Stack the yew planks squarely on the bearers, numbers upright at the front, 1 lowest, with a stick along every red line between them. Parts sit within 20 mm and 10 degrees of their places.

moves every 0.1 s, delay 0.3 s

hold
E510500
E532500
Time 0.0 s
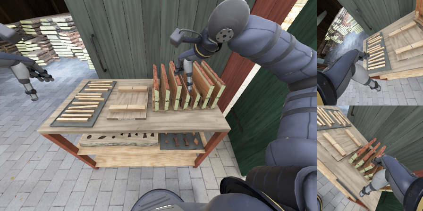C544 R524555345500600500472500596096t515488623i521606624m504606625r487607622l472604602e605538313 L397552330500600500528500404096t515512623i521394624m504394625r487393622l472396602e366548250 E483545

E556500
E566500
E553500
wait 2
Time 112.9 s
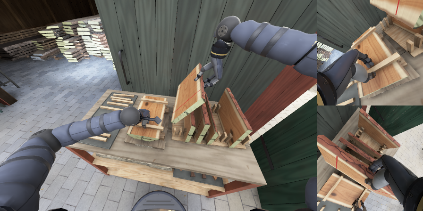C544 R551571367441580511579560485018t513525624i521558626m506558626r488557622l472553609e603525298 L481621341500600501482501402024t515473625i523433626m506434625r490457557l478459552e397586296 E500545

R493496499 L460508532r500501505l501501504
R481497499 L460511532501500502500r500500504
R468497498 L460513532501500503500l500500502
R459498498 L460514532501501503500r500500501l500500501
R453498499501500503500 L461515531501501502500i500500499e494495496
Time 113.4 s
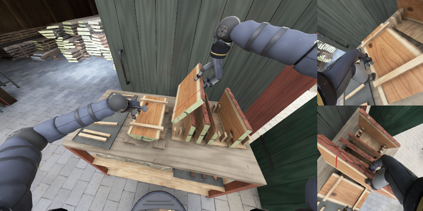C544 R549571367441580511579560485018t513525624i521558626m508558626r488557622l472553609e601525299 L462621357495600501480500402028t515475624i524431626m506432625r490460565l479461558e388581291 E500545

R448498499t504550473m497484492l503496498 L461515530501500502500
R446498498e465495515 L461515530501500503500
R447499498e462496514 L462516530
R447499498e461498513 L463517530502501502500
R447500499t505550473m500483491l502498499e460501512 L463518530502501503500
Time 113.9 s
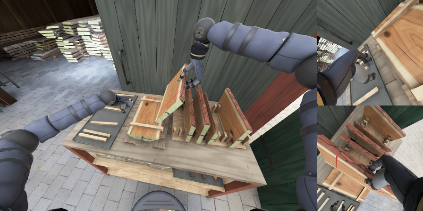C544 R525572367440579511578561485018t513525624i521558626m506558626r488556622l473553609e585523307 L440630375490600501479499402028t515475624i524432625m506432625r490460566l479461560e386580290 E500545

R451502499e460501510 L464521529501500503500
R457503498 L466523528501500503500
R467505498 L471524523
R476508498 L479522517502500502500
R486507498m502483491r500495498l500499499 L488516509
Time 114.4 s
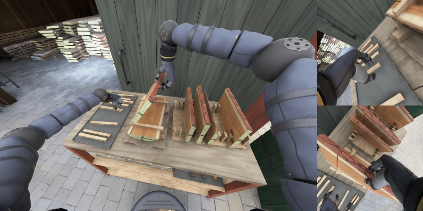C544 R496574368440580511578561485018t514525624i520558626m503558626r488556622l474553608e563524313 L420641392486599502478499402028t515475624i524431625m506432625r490460566l479461560e392581294 E500545

L496507503
L500500500500500501500
Rm505482491l500499500
hold
hold
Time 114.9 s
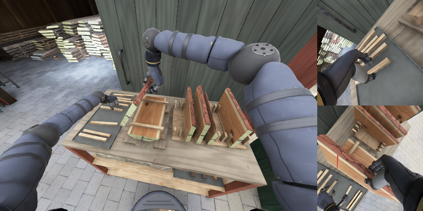C544 R486579367440579511578561485018t514525624i520559626m500557626r487556622l473553608e556526314 L411650399484599504478500402028t515475624i524431625m506432625r490460566l479461560e398583297 E500545

Rm501483491l499498500
hold
R501495498
hold
Rl501497499
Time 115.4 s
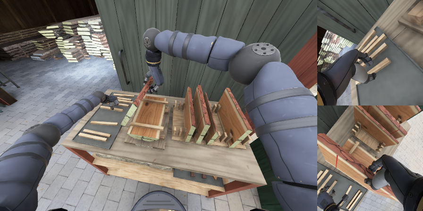C544 R486579367440579511578561485018t515525624i521558626m506558626r487556622l473553609e556526314 L412649399483599504478500402028t515475624i524431625m506432625r490460566l479461560e398583298 E500545

hold
R502498498501499503500 L500500499
R505503498502495503500 L501506500
R509510498503492503500 L501513501
R511518498503494509500 L502515501
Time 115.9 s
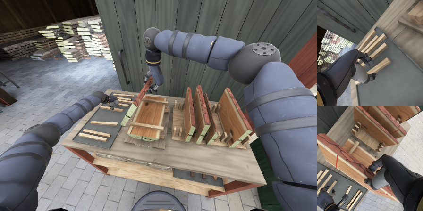C544 R486578367440579511578561485018t515525624i521558626m506558626r487556622l473552609e557526314 L412649399483599504478500402028t515475624i524431625m506432625r490460566l479461560e398583298 E500545

R513522497503497515500e539516501 L501514500
R517523496503500516500 L501508499
R521522494503501515500
R522521493503500515500
R522521494502500516500
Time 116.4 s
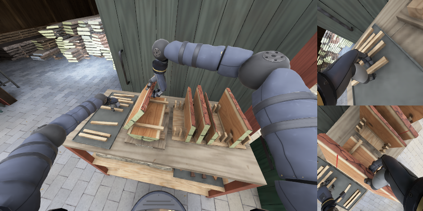C544 R491588367429570509570571495018t515525624i521558626m506558626r487556622l473552608e573533314 L412656400483599503478500402028t515475624i524431625m506432625r490460566l479461560e402586299 E500545

R522524495502500517500
R523528495502500518500
R522532495501501516500e532530484
R520533495500501513500t505550473r501494498l502496499e522527487
R516531495499501509500e514525490
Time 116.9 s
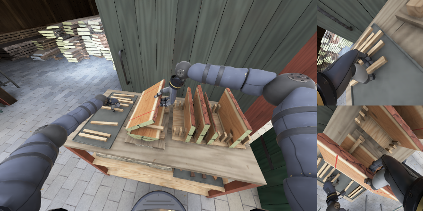C544 R501601365413547513548588499018t515525624i521558626m506558626r487556622l472553609e595549308 L412656400483599504478500402028t515475624i524431625m506432625r490460566l479461560e401586299 E500545

R512528496498501506500e509522492
R507516497r502492497l503492497e503512497
R503506498499500500500
R501501498
hold
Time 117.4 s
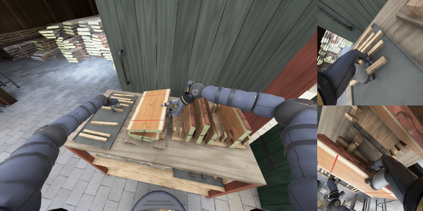C544 R509617363405529515529596499017t513526624i521558626m506558626r487558623l472557610e604561302 L412657400483599504478500402028t515475624i524431625m506432625r490460566l479461560e402587299 E500545

Rt507549473l504491497
hold
hold
L501499500
hold
hold
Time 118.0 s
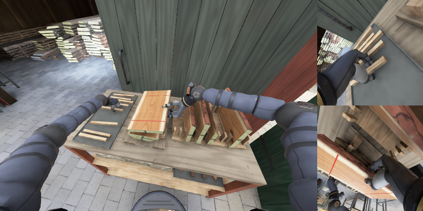C544 R510617363405528515528596499017t514526624i521558626m506558626r488558623l473557610e604561302 L412656400483599504478500402028t515475624i524431625m506432625r490460566l479461560e401586299 E500545

Rt508549474r501491496
hold
R500501499498500497500t503528491i499484493m499491496r500495498l501495499 Lt500495500i500504500m500505500
R499504499497500497500t499500500i499500500m500499500r500500501l500501500
R499506499t500499500i500502500m500501500r500502500l500501500 L500499500t500495500m500505500
R499507499t500498500i500503500m501503500r501503499l500503500 Lt500495500i500504500m500505500
R499506500t500497499i500503499m501503499r501503499l501502499 Lt500496500i500504500m500505500
R500505499499500500500t500494499i500508499m500509498r501506499l500508499 Lt500495500m500505500
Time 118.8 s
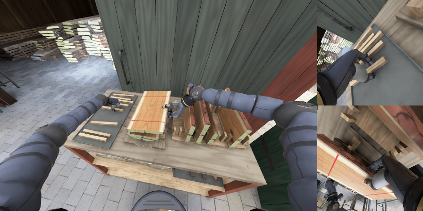C544 R509620363406530514530595498021t514524624i521560626m506560627r487560624l473560611e603561303 L412656400483599504478500402019t515470624i524435625m506436625r490460566l479461560e401586299 E500545

R499503499t501490500i500516499m499514498r500517499l500514498 Lt500500499i500504500m500500499
R499501500t501495501i500516499m498517498r500517498l500512498 Lt500497499i499500500m500502499
R499500500t501499501i500512499m497513498r500512497l501509498 Lt501490497i499503499m500505498r500500499l500500499
R499500499498500499500i500502500m498503500r500502499l501507498 Lt502483495i499505498m499508497r500500497l501500497
R502502499498500498500i500497500m499497500r500497500l499501500 Lt502481494i499508497m499510496
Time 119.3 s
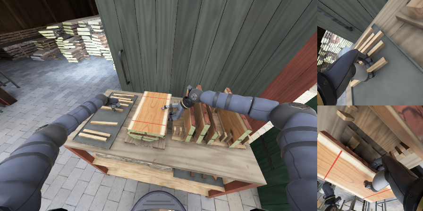C544 R509622363406530514530595497045t514516624i521576625m506575625r488576622l473577609e602563303 L412656400483599504478500402016t515469625i524439625m506438625r490460566l479461560e402586299 E500545

R508504498499500497500i500495501m500495501r500496501l499498501 Lr500500497
R515503497499500495500t500501500 Lr500500497l501500497
R522499495499500493500 L500499499i499507498
R520492496499501492500m500499500l500499500 Lt501482494r500500497
R509483498499503493500 Lr499500497l500500498
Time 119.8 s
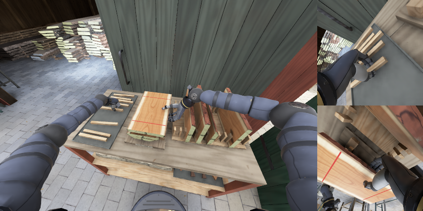C544 R512623362407535513535594495044t515517624i521576625m504577625r488577621l473579609e603562303 L412656400483599504478500402013t515467624i523439625m506440625r491460562l479461556e402586299 E500545

R497482501499504494500
R488489502
R484496503500501498500 Lr500499498l500499498
R483498503500500498500e484494511
R485499503
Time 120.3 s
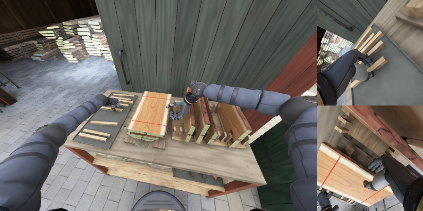C544 R515618362413546516545589491043t515518624i521576626m504576625r488577622l473578609e603555303 L412656400483599504478500402013t515467624i524439625m506440625r490460559l479461553e401586300 E500545

R492499501
Lt501483494r500499499l500499499
Ri500499499
hold
R500500500 Lr499498499l500499500
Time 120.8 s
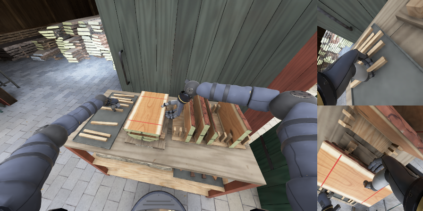C544 R510618363413547516547588491043t515518624i521576626m504576625r488577622l473578609e599554306 L412657400483599504478500402013t515467624i524439625m506440625r490459557l479460551e402586300 E500545

hold
R500501501
Ri500501501
hold
hold
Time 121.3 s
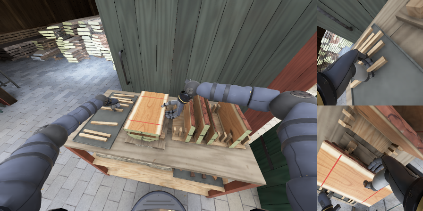C544 R510618363413547516546588491043t515518624i521575625m504576625r488577622l473578609e599554306 L412656400483599504478500402013t515467624i524439625m506439625r490457556l478458551e402586300 E500545

R505495499499500495500t500501500i500499500r500495500l500496500 L500489500
R510488498498500489500t501510499i500494499m500497500 L501478500
R510481498497500485500t501511499 L506470499
R511477498497500483500t500501500i500497500 L513466499t500483494
R523472501497500483500t501512497i500492499m500495499 L521459499
R538470503498499485500t499496501i500501500m500499500e503473494 L528456499e494483504
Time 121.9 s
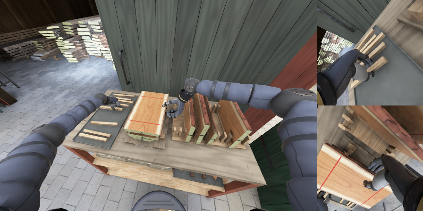C544 R513615363419556515555583490036t515523624i521573625m504574625r488572622l473575609e596549308 L412650400483599504478500402013t515467624i524439625m506439626r489457556l478458551e398584299 E500545

R548474503498499486500e510477490 L534456498500499500500e498482507
R552479502498499487500i500504501e513484489 L538459497
R553483503498499487500e513487489 L541463497
R553487503498499487500e512488489 L543467497
R552489504498499487500e511489489 L545471497
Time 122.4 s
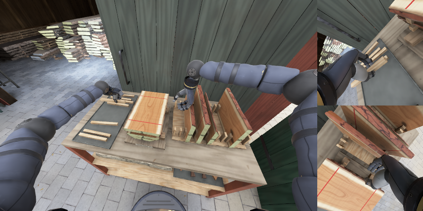C544 R532601363438578512577563487032t515524624i521571625m504572625r488572622l473574609e599536305 L426628399483599504479501402013t515467624i524439625m506439626r489457556l478458551e397575301 E500545

R552491504498499487500 L548475497
R553493504498500487500 L550479496500499499500
R554495503498500487500 L552482495
R554497503498499487500e508496492 L553486495
R553499503498499487500e507496493 L554490496
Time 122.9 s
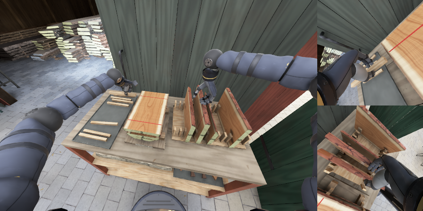C544 R561595365458591507590542486034t515523624i521571626m504572625r488572622l473574609e605531299 L451611398484599504479500402013t515467624i524439625m506439626r489457556l478458551e407570309 E500545

R553501503498499487500e506499495 L554494496
R553503504498499487500e505501496 L554498495500500501500
R552506504498499487500e505503496 L553502494
R550507503499499488500e505504497 L551506495
R543508502499500490500 L541513496500499500500
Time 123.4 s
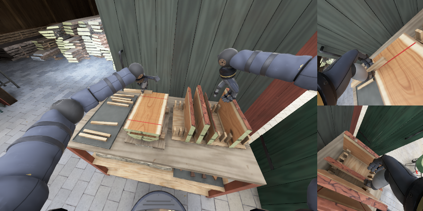C544 R592595366481598503597519487034t515523624i521571626m504572625r488572622l473574609e609530296 L480606395484599504480500402013t515467624i524439625m506439626r489457556l478458551e426568316 E500545

R532506502499500492500 L529517497
R517504501 L515520498
R504501500500500498500 L504520499
L498513499t500484495i499508497
Le498499500
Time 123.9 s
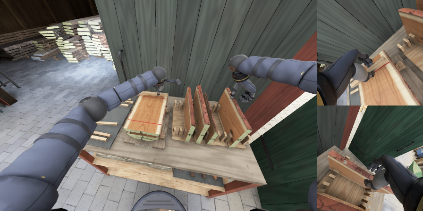C544 R615598368499600500599501487034t515523624i521571626m504572625r488572622l473574609e610532295 L502612393483598503481500402013t515467624i524439625m506439626r489457556l478458551e441570317 E500545

hold
hold
R485499500501499501500 Lt500487496i499505498m500507497
R467498501502499502500 L500499500t500496499i500502500m500502499
R455498501503498504500e491495507 L499498500t500501500i500499500m500499500
